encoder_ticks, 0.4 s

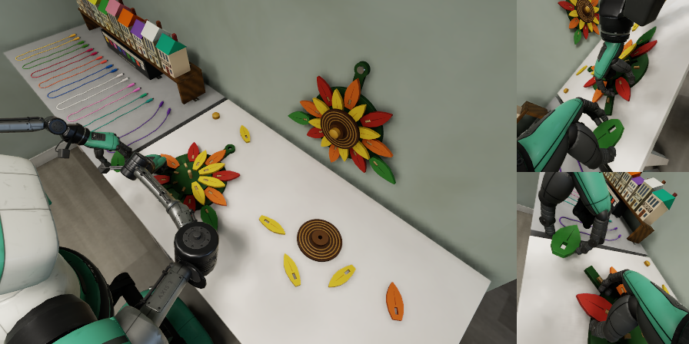R joints 84 -14 -92 75 49 -61 49, 410 296 29, -1 0 -100, 66 75 -1, 53, tips 15 12 124, 24 80 125, 6 80 125, -10 41 61, -22 40 55. L joints 58 122 -73 127 122 -28 -40, 347 417 69, 1 0 -100, -89 45 -1, 45, tips 15 -15 124, 24 -74 125, 6 -75 125, -10 -42 56, -22 -42 51. Torso joints 205. Base. Camera 246 -397 855, 43 44 -79, 71 -70 0
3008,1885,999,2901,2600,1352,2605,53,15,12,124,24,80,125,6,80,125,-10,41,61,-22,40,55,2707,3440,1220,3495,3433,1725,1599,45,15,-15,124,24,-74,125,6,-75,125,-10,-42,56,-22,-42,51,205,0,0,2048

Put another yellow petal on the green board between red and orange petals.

3044,1915,1038,2965,2608,1281,2650,52,15,14,124,24,80,125,6,80,125,-10,41,64,-22,40,57,2591,3456,1310,3534,3283,1816,1870,30,15,-28,122,24,-68,124,6,-68,123,-10,-43,56,-22,-42,51,205,0,0,2048
